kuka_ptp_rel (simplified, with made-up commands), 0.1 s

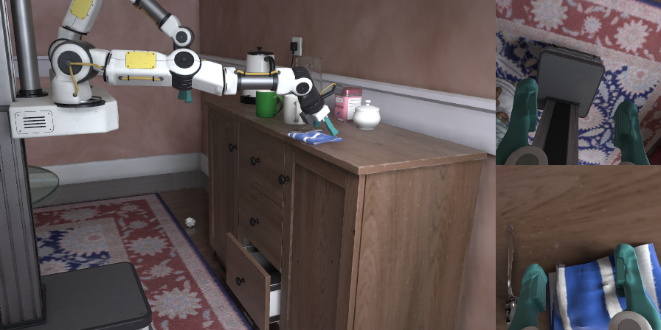R joints 20 100 141 12 65 -56 -27, 742 -298 832, 61 24 -75, 16 -97 -18, 64. L joints -24 18 1 114 0 48 24, 401 26 895, 0 0 -100, 0 -100 0, 72. Torso joints 571. Camera -12 -1481 1109, 38 88 -28, 92 -39 1

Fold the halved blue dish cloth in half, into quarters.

R: PTP_REL {A1 4.65, A2 4.25, A3 -4.03, A4 12.74, A5 -2.82, A6 -1.60, A7 7.69}
